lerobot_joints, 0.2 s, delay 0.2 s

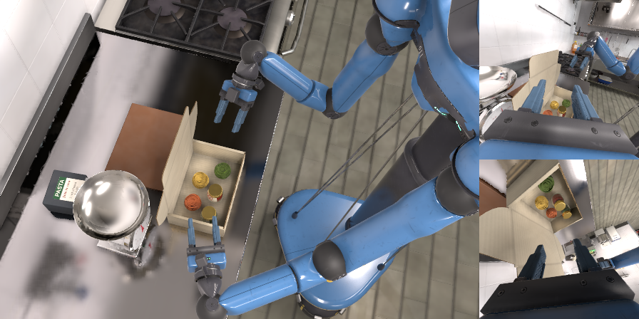R joints 26 3 126 46 -107 -41, 476 -239 1150, 47 54 -70, -65 75 15, 55. L joints 7 39 57 85 -105 92, 622 67 1207, -13 -99 -10, -99 13 -3, 52. Torso joints 835. Base. Camera 692 466 2469, -15 -40 -90, -97 26 5
{"right_j1.pos": 26.5, "right_j2.pos": 2.8, "right_j3.pos": 125.6, "right_j4.pos": 46.4, "right_j5.pos": -107.2, "right_j6.pos": -40.7, "right_grip.pos": 59, "left_j1.pos": 6.9, "left_j2.pos": 38.7, "left_j3.pos": 56.7, "left_j4.pos": 85.1, "left_j5.pos": -104.8, "left_j6.pos": 91.9, "left_grip.pos": 55, "t1.pos": 834.9, "forward.pos": 0.0, "left.pos": 0.0, "turn_left.pos": 0.0}

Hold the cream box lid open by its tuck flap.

{"right_j1.pos": 26.7, "right_j2.pos": 2.7, "right_j3.pos": 125.6, "right_j4.pos": 46.6, "right_j5.pos": -107.3, "right_j6.pos": -40.9, "right_grip.pos": 59, "left_j1.pos": 6.8, "left_j2.pos": 38.4, "left_j3.pos": 57.2, "left_j4.pos": 85.1, "left_j5.pos": -104.7, "left_j6.pos": 92.2, "left_grip.pos": 55, "t1.pos": 834.9, "forward.pos": 63.9, "left.pos": 79.1, "turn_left.pos": -11.7}
